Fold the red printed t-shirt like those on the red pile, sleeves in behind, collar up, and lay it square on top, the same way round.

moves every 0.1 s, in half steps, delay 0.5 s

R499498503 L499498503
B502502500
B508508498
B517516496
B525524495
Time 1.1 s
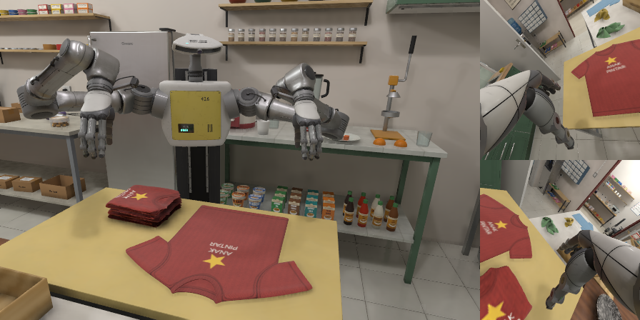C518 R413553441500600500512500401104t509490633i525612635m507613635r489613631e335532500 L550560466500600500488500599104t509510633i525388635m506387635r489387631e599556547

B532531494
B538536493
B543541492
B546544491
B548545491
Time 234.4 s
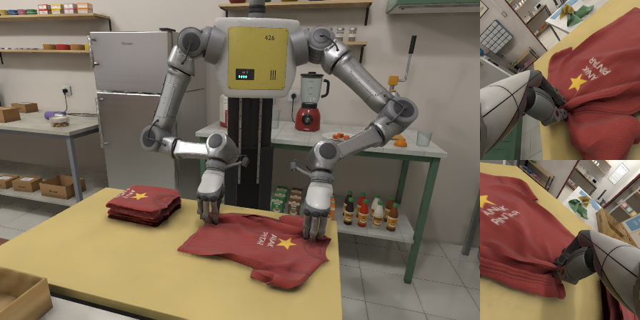C518 R485612450500600500472500404000t517540635i525554636m506555635r489551632e424571531 L554612431500600501527499596002t516463635i526445636m506444635r489447632e635538498

Rt505536483 Lt505462483i494520490
Rt505536483 Lt505462483
Rt505536483 Lt505462483
Rt505536483 Lt505462483
Rt505536483 Lt505462483
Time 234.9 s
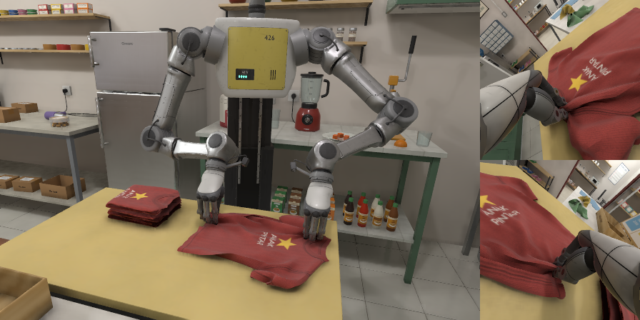C518 R485612450500600500472500404000t517540635i525554636m507555635r489551632e424571531 L554612431500600500527499596002t516463635i526447635m507444636r489447632e635538498

Rt505536483 L501504502t505462483
R498498501t505536483 L501498502t505462483
R496492500t505536483 L500492500t505462483
R493484500t505536483i495480490 L500486500t505463483i494521490
R491480501t505536483 L498478501t505463483e506486491
R492476503t504535483 L498474501t505463483e505484490
R491476501t504535483 L499474498t505463483e505484490
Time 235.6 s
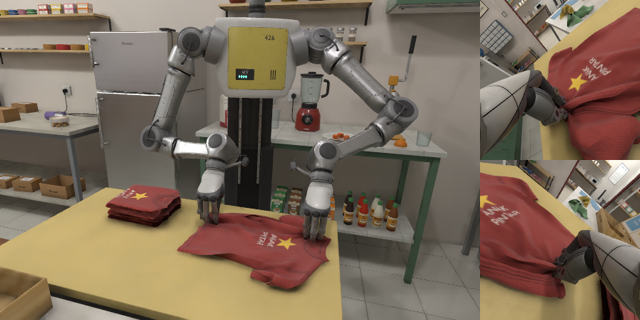C518 R485612450500600500472500404000t517540635i525555636m505554635r489551632e424571531 L554612431500600501527499596002t516463635i525446636m506444636r489447632e635538498

R490474499t504535484 L501474497t505463483
R488472500t504534484e488494489 L500472496t505463483
R490472499t504534484 L498468494t505463483
R489472498t504534484 L498466494t505463483
R490468495t504534484 L499466491t505463483
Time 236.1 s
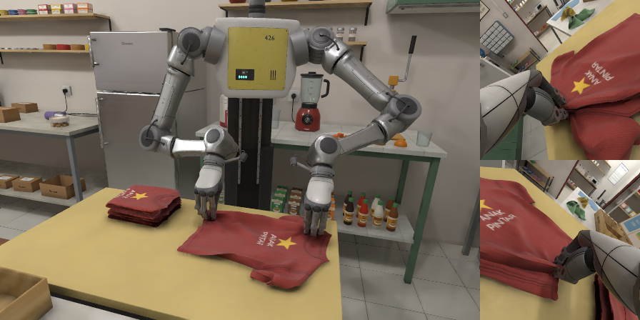C518 R483607450500600500472500404000t517541635i526555636m505554636r489551632e423570531 L554607431500600500527500596002t516463635i526446636m506444636r489447632e637536496

R489466490t504534484 L497464488t505463483
R489464486t504534484 L495462484t505463483
R489466483t504534484 L493462481t505463483
R489466479t504534484 L493462478t505463483e495474474
R490468478t504534484 L493464478t505463483e495474474
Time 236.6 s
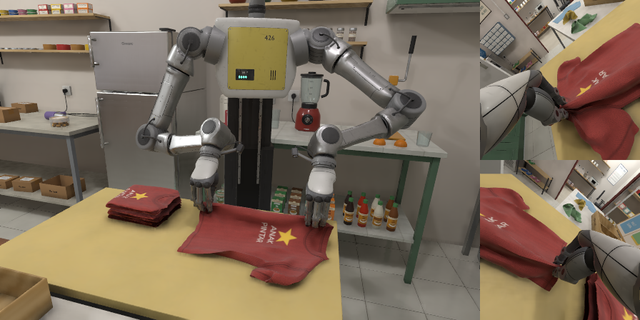C518 R480600449500600500472500404000t517541635i526555636m505554636r489551632e420569529 L554599429500600500527500596002t516463635i526446636m506444636r489447632e638531494

R490472478t504534484 L495466477497500499500t505463483e493478478
R491476479498500501500t504534484 L495468477t505463483
R493476478496500500500t504534484 L492472477497500502500t505463483
R491480479t504534484 L493476478497500502500t505463483
R491482479497500502500t504534484e494490475 L493476478496500500500t505463483
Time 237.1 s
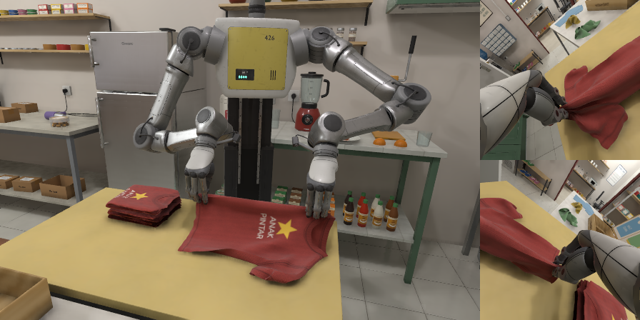C518 R477591444500600500472500404000t517541635i526555636m505554636r489551632e420568524 L552590423500600500527500596002t516463635i526446636m506444636r489447632e638526489

R493484478497500502500t504534484e494490475 L493478478t505463483
R494486480496500500500t504534484 L493480478497500499500t505463483
R495488482t504534484 L494482480496500500500t505463483
R495490484t504534484 L495486484t505463483
R496492486498500501500t504534484 L496488486t505463483
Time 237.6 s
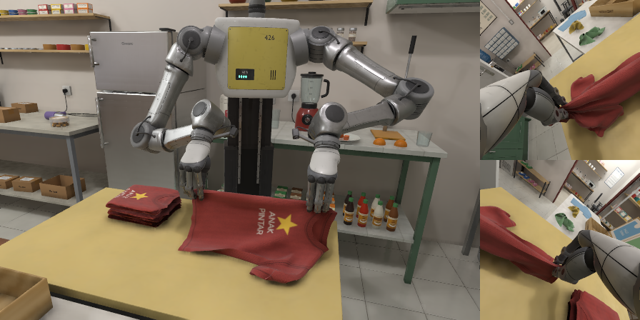C518 R475585438500600498472498404000t517541635i526555636m505554636r489551632e419566518 L551582417499600498527502596002t516463635i526446636m506444636r489447632e636522485

Rt504534484 Lt505463483
Rt504534484 Lt505463483
Rt504534484 L499498503498500501500t505463483
Rt504534484 Lt505463483
Rt504534484 Lt505463483
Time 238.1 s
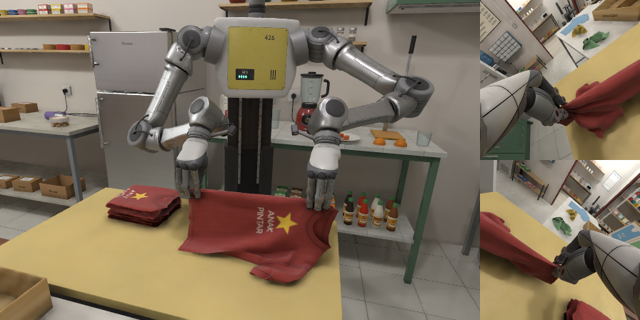C518 R474582432499600496472496404000t517541635i526555636m505554636r489551632e418564513 L549578411499600496527505596002t516463635i526446636m506444636r489447632e634520481

Rt504534484 Lt505463483
Rt504534484 Lt505463483
Rt504534484 Lt505463483
Rt504534484 Lt505463483
Rt504534484 Lt505463483
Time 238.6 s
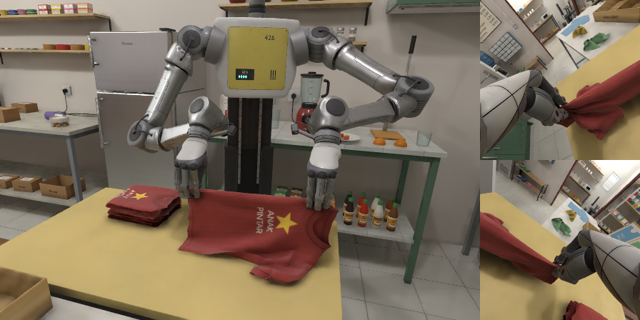C518 R474582431498600495472495404000t517541635i526555636m505554636r489551632e418564513 L548578410499600495527505596002t516463635i526446636m506444636r489447632e634519481

Rt504534484 Lt505463483
Rt504534484 Lt505463483
Rt504534484 Lt505463483
Rt504534484 Lt505463483
Rt504534484 Lt505463483
R499498503497500499500t504534484 L499498503497500499500t505463483
R500500504492500503500t504534484 L502500506491500501500t505463483
R501504509488500503500t504534484 L503502508484500505500t505463483
R500504512484500505500t504534484 L502502511481500507500t505463483
R503504512482500505500t504534484 L503502512477500508500t505463484
R503506512482500505500t504534484 L503504512474500507500t505463484
R504508514480500506500t504534484 L503506512471500507500t505463484e508544545
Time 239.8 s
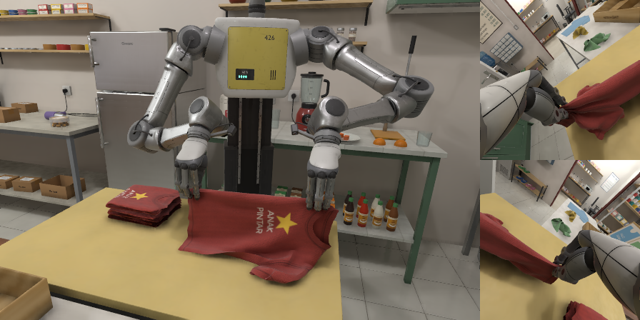C518 R474582431498600494472493404000t517541635i526555636m505554636r489551632e418564513 L548578410499600493527507596002t516463635i526446636m506444636r489447632e634520481

R503508512478500507500t504534484 L502508511471500507500t505463484
R501508513477500505500t504534484 L503508512472500508500t505463484
R501508513477500505500t504534484e489500524 L503506512470500509500t505463483
R501508513478500507500t504534484 L503506512470500509500t505463483
R503508512480498506500t504534484 L502508511470500509500t505464483
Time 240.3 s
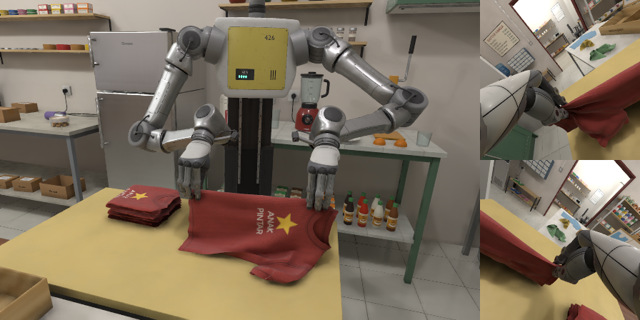C518 R474583433494597478473478406000t517541635i526555636m505555636r489551632e417565519 L549579412493596474526527593002t516462635i526445636m506444636r489447632e637529490

R503508512482498505500t504534484 L504508509472500508500t505464483
R500508512482500505500t504534484i494479490 L504508509474500507500t505464483
R501506509482500505500t504534484 L503506508475500506500t505464484
R501506509485500503500t504534484 L502506506480500506500t505464484e487528535
R500504507489500502500t504534484 L502504506486500504500t505464484
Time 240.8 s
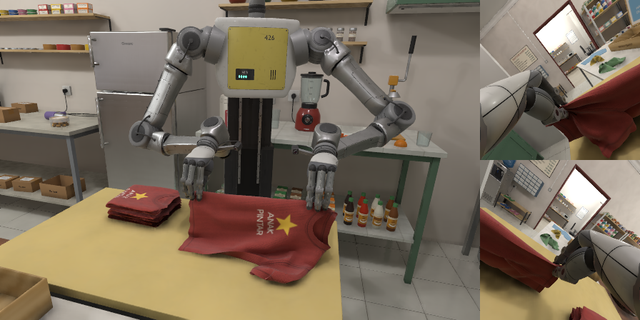C518 R475585435488590459475457413000t517541635i526556636m505555636r489551632e415566526 L549580413486585450523552582002t516462635i526445636m506443637r489447632e637542504

Rt504534484 Lt505464484
Rt504534484 L499500503t505464484
Rt504534484 Lt505464484
Rt504534484 Lt505464484
Rt504534484 Lt505464484
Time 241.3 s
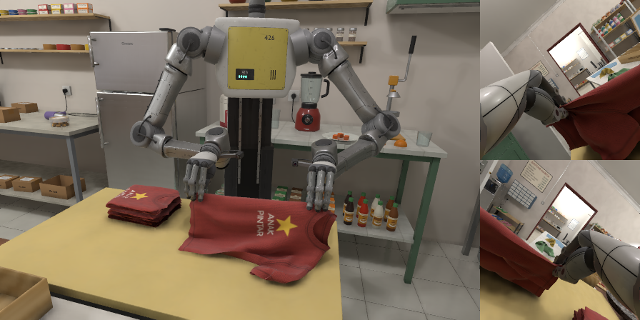C518 R475587437485583446477444421000t517541635i526556636m505555636r489551632e414566531 L550581414481572433520569569001t517461635i526445636m506443637r489447632e633553518

Rt504534484 Lt505464484
Rt504534484 Lt505464484
Rt504534484 Lt505464484
Rt504534484 Lt505464484
R499500503t504534484 Lt505464484
R500504504t504534484 L500502504t505464484
R502506506498500501500t504534484 L503504508t505464484
R503508508t504534484 L502506511497500499500t505464484
R501510509497500499500t504534484 L503508512t505464484
R502512511t504534484 L503510512t505464484
R502512511498500501500t504534484 L503510512498500501500t505464484
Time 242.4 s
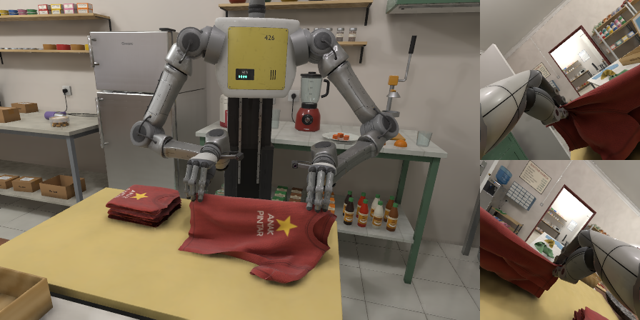C518 R475587437484582445477443421000t517542635i526556636m505555636r489551632e414567532 L550581415481571432519570568002t517461635i526445636m506443637r489447632e633554519

R501512513498500501500t504534484 L503510512t505464484
R501512513497500499500t504534484 L504510514t505464484
R501512513t504534484e498500501 L504510517t505464484
R503512515498500501500t504534484 L505510518t505464484
R504512517t504534484 L505510518t505464484
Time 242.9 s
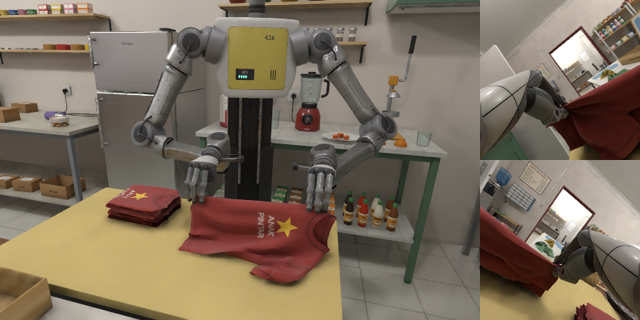C518 R476590439484581443478441422000t517542635i526556636m505555636r489551632e415567533 L550584417481570432519571568002t517461635i526445636m506443637r489447632e633555522

R505512518498500501500t504534484 L505512518t505464484
R506512520t504534484 L504514521t505464484
R504514521t504534484 L504514521t505464484
R505514523t504534484 L505512523t505464484
R505512523t504534484 L505514523t505464484
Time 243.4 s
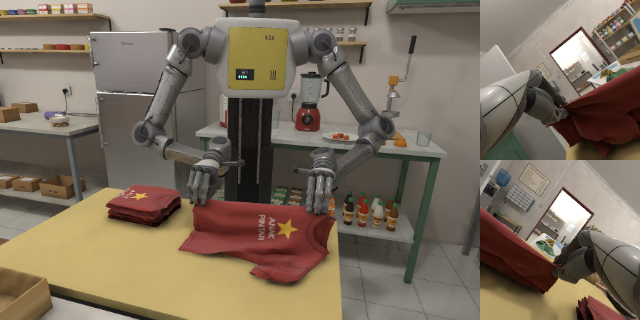C518 R477594442484580442478440423000t517542635i526556636m505555636r489551632e415567535 L552587420481570431519572567002t517461635i526445636m506443637r489447632e633556526

R505512523498500501500t504534484 L505514523t505464484
R505514523t504534484 L507514522t505464484
R505512523t504534484 L507514522t505464484
R505512523t504534484 L505514523t505464484
R505512523t504534484 L505516523t505464484
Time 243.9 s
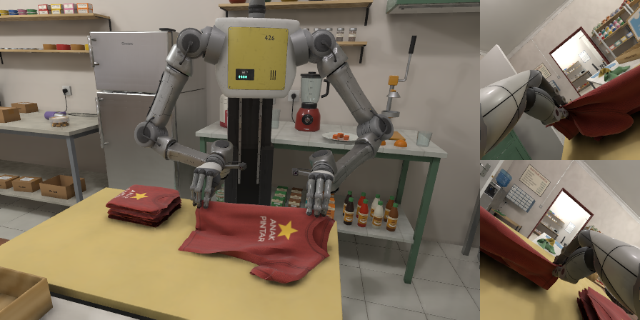C518 R478597447483579442478439424000t517542635i526556636m505555636r489551632e416568539 L553591426481570431519572567002t517461635i526445636m506443637r489447632e634557531

R505512523t504534484e500500507 L506518525502502499500t505464484
R505510523t504534484 L506518525t505464484
R504510521t504534484 L507516522503500501500t505464484
R505510523t504534484 L506514520t505464484
R505510523t504534484 L504514521502500499500t505464484
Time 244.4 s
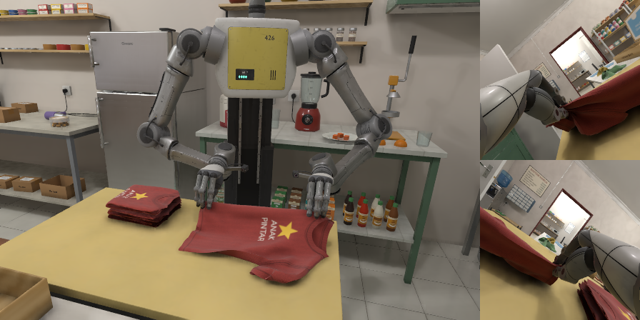C518 R480601453483579441479439424000t517542635i526556636m505555636r489551632e417569543 L555595431481570431519572567002t517461635i526445636m506443637r489447632e635557535

R504510521t504534484 L504516521502500499500t505464484
R504508521t504534484 L504514521502500499500t505464484e506496506
R506508520t504534484 L506512520502500499500t505464484
R505508518t504534484 L505512518502500499500t505464484
R503508519t504534484 L505512518502500499500t505464484
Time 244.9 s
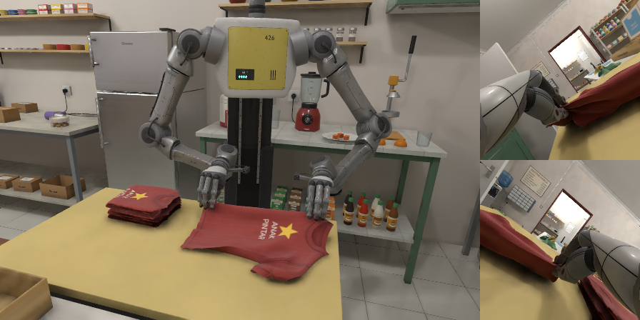C518 R481604458483579441479438424000t517542635i526556636m505555636r489551632e418569546 L556600437481571432519570568002t517461635i526445636m506443637r489447632e637556539

R502506518t504534484 L504510517502500499500t505464484
R504506517t504534484 L504508517t505464484
R504506517t504534484 L504508517502500499500t505464484
R503506515t504534484 L503508515t505464484
R501504513t504534484 L501508513t505464484
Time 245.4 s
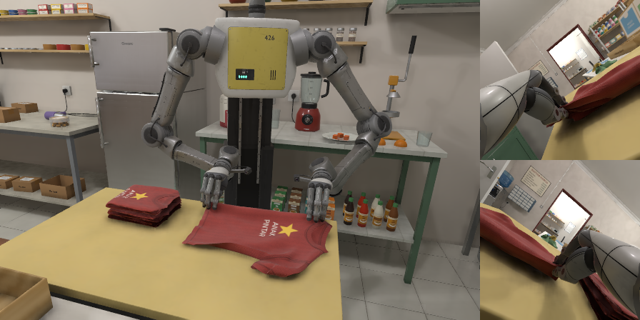C518 R483607464483579441478439424000t517542635i526556636m505555636r489551632e419570550 L558604442481572434520569570002t517461635i526445636m506443637r489447632e638556542

R501504513t504534484 L503508512503500501500t505464484
R503504512t504534484 L503506512t505464484
R502502511t504534484 L500504512t505464484
R502502511t504534484 L501504509t505464484
R500502507499500498500t504534484 L502502506t505464484
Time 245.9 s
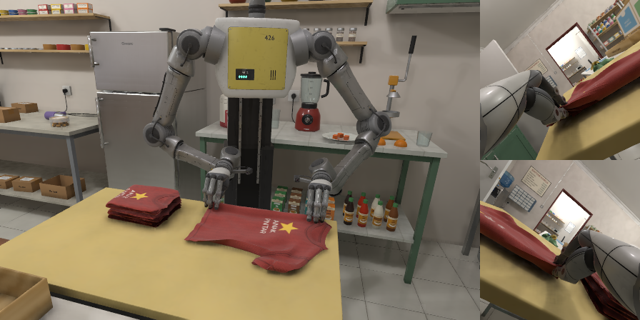C518 R484609468483579441478439424000t517542635i526556636m505555636r489551632e420570552 L559607446482574435521568571002t516461635i526445636m506443637r489447632e639556544

Rt504534484 Lt505464484
R498498501t504534484 Lt505464484
Rt504534484e497500492 L498498501t505464484
Rt504534484 Lt505464484
Rt504534484 Lt505464484
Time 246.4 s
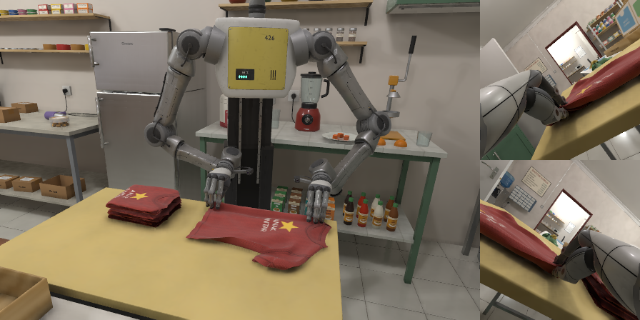C518 R485610470483579441479439424000t517542635i526556636m505555636r489551632e420570554 L560609449482574436520567571002t516461635i526445636m506443637r489447632e639555546

Rt504532485i494480491m501491495r500501500 Lt504466485i494520491m500512494
Rt502518492i497491496m501500497r500509501 L499496503t502479491i497506497m500503496r500493501
R498496501t499496498i499511500m501514499r500517501 Lt499501498i500490500m500490498r500484501
Rt497484500i498520500m500518500r500521501 L498496501t498514499i500481499m499484499r500479501
R499496503t497480500i500520499m500516500r500513499 L498496501t497517500i499481499m499486499r500486499
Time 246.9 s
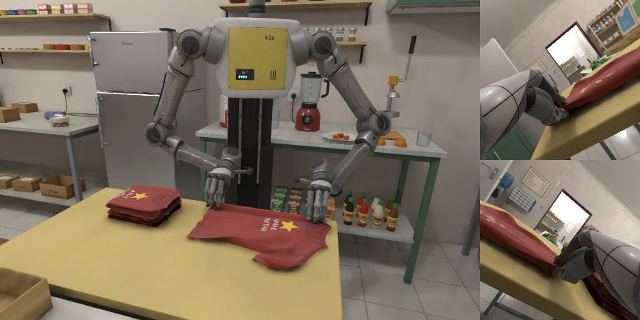C518 R485610471483579441478438424000t517542635i526556636m505555636r489551632e420570553 L560609449482574436520567572002t516461635i526445636m506443637r489447632e639555546

R499496503t497484501i499514499m500511500r500508499 L498494501i499485499m500487500r500492498
R499496503t499494500i499505499m500505500r500506499 L499494503t499505500i499495500m500494500r500495499
Ri499500500
R498496501i500499500 L501496502t500499500i500501500
L501494502m500501500
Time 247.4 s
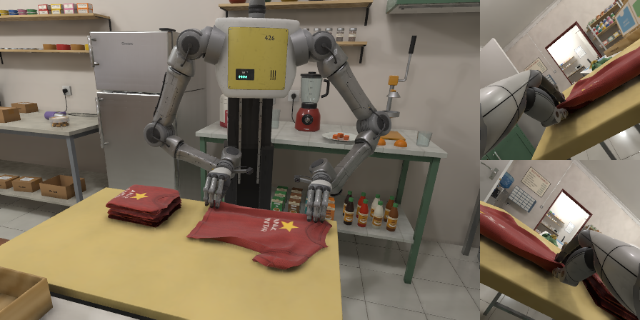C518 R485610471483579441478438424011t517538633i525565636m507567635r489567632e420570553 L560609449482574436520567571012t516463633i526436636m507434635r489433633e639555546

R499496503 L498494501
R499496503t500501500 L498494501
R499494503 L499494503
R499494503 L500494504
R500494507 L500494507502500499500
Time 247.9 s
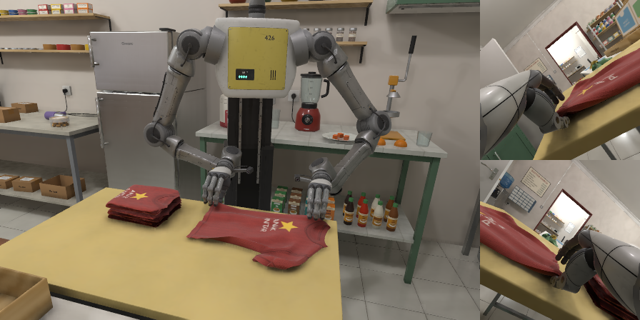C518 R485609471483579441478438424036t514525634i524577635m507577635r489577631e420570553 L560608449482574436520567571037t514476634i524423635m507423635r489423631e640555546

R501496513502500499500 L500494512
R505496518 L504494517502500499500
R505494523503500501500 L505494523
R505494523503500501500 L506496525502500499500
R506494520502500499500 L504496521
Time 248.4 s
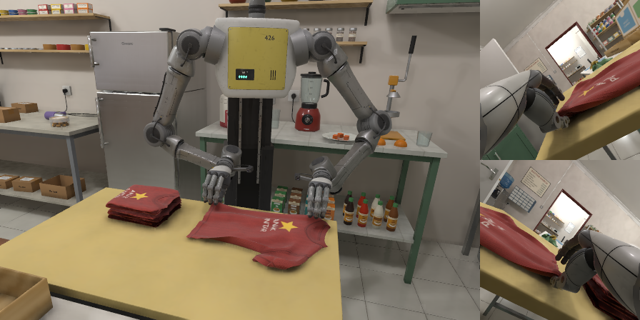C518 R485608471483579441478438424036t514525634i525577635m507577635r489578631e420570554 L560607450482574436520567571036t514475634i525423635m506423635r489423631e640555547

R504492517503500498500 L503492515504500500500
R502490511506500498500 L501490509506500498500
R500488504508500497500 L500488504509500496500
R497482499512500497500 L498480501512498497500
R497474499514500496500 L496474500516500495500
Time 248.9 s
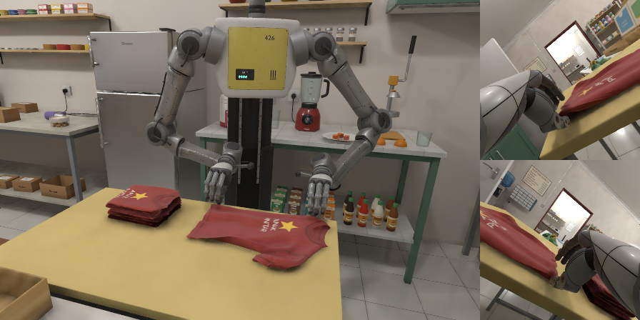C518 R486607476483580442478440423036t514525634i525577635m507577635r489578631e420569557 L561606454482576437521565573036t514475634i525423635m506423635r489423631e642553551

R497470499516500495500e499500498 L494470499516500495500
R498468497516500495500e501500494 L496468498516500495500
R498466497517500496500e504502495 L496468498516500495500
R498468497517500496500 L494468499518500495500
R498472497516500495500 L493472497518500495500
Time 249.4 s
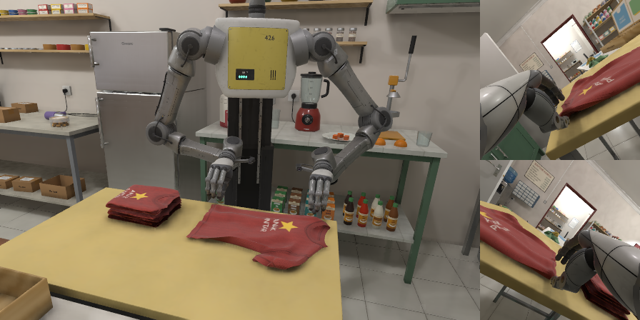C518 R487604478485584448477446419036t514525634i525577635m507577635r489578631e420569559 L562603456484581443522559578036t514475634i525423635m506424635r489423631e643552552

R496474491516500495500 L492474491517500494500
R493476481518502495500 L491474482519498493500
R490476473518502495500 L487476473522498493500
R487478465518500495500 L484478465522500493500
R486478459518500495500e511508447 L483478459522500493500
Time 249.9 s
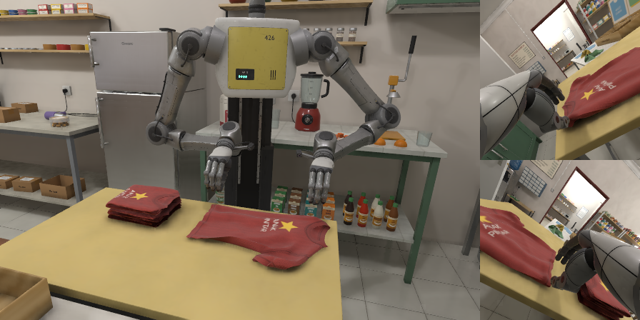C518 R487596477489592462475461412036t514525634i525577635m507577635r489578631e421569559 L561596456487589457525545586036t514475634i525423635m506424635r489423631e647547544

R484480453520500494500 L481478455522500493500
R486482457517500496500 L481480460518500495500e486474419
R493488478508500497500 L489486479509500496500
R498494497502500499500
hold
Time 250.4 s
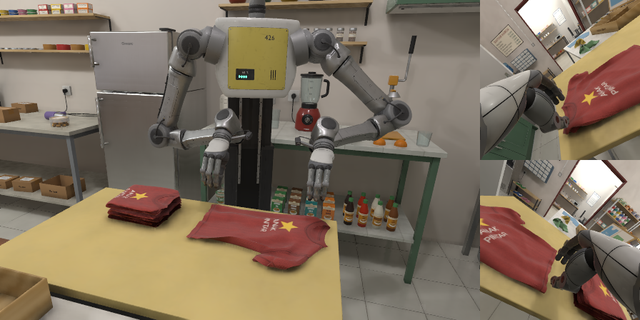C518 R485590472494597478473477406036t514525634i525577635m507577635r489578631e424572553 L559590451493596474526527593036t514475634i525423635m506424635r489423631e648543527

hold
hold
hold
R499500498 L497500499
R500500500 L497498499
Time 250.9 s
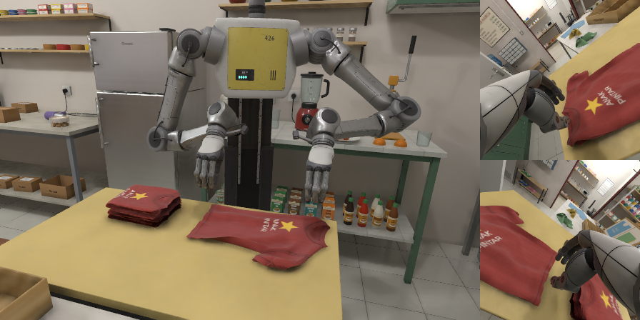C518 R483587464498599490473490404036t514525634i525577635m507577635r489578631e427573543 L556587443497599487527514595036t514475634i525423635m506424635r489423631e645538512

hold
hold
R495502489t500498500i500501500m500501500r500501500 L494502487502500499500t500502500i500499500m500498500r500498500
R492506477502500499500t499495500i500505500m500504500r500504500 L488504474503500501500t499505500i500495500m500495500r500495500
R490508466503500498500t499493500i500507500m500506500r500506500 L484506465504500500500t499508500i500493500m500492500r500492500
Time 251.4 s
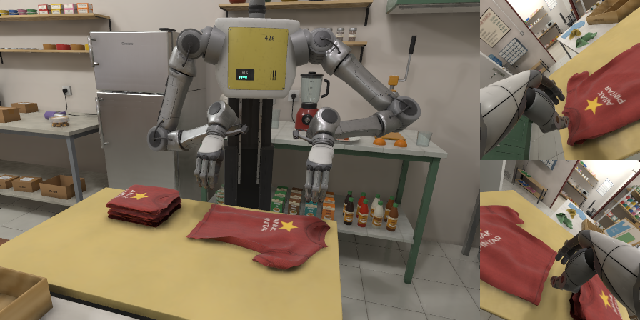C518 R483587464497599490473489404036t514525634i525577635m507577635r489578631e427573543 L556587443497599487527514595036t514475634i525423635m506424635r489423631e645538512

R491508463 L485510462i500494500
R491510463503500501500m500503500r500503500 L483510459503500498500
R488512463503500501500e494494468 L481512460506500498500
R488516463503500498500e491492470 L483514459506500498500
R491518463503500498500 L482518461504500500500
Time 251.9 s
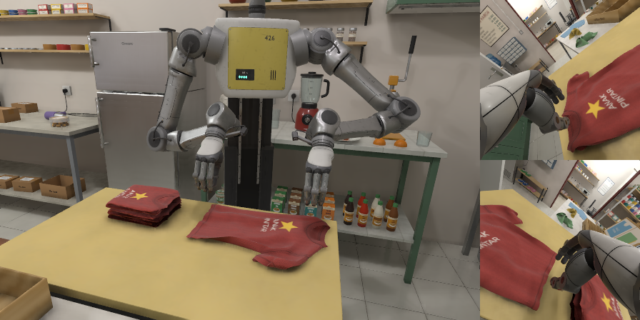C518 R482588460498600491473491404041t514522634i525580635m507580635r489580631e426573541 L554588439496599488527512595042t514478634i525420635m507420635r489420632e643539509

R491520468503500498500 L483520463504500500500
R492522469503500498500 L487520465505500497500
R492524472502500499500 L488524470503500498500e474498471
R493528474502500499500 L488528470502500499500
R494532480502500499500 L490530473503500501500
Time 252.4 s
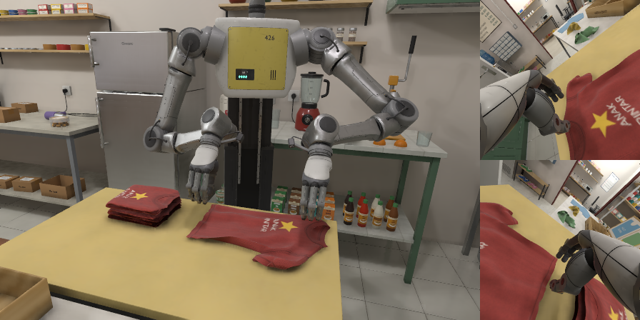C518 R479593449498600495472494404049t513518634i525584635m507584635r489584631e425572534 L550592428498600494527507596051t513483634i525416635m507415635r489415631e636539499

R496534483502500499500 L491532479503500501500
R497532488502500499500 L494532487502500499500
R497530495502500499500e496498493 L496530493502500499500
R499526498e496498498 L499526498
R498524501500500500500 L500524500
